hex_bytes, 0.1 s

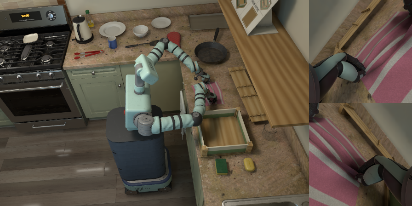R 323 1496 1275, 0 100 0, 100 0 9, 0, tips 12 37 102, 16 47 104, 3 46 104. L 304 1496 1474, 1 100 0, -100 1 -10, 0, tips 14 -38 101, 19 -47 104, 4 -45 103. Base. Camera 2421, -5 76 65, 100 7 0

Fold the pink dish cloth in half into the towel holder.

800800800800800800FFF8008008007FE7F57F28008008008007FB7F6800800800FFF800800800800800800800800800800800800
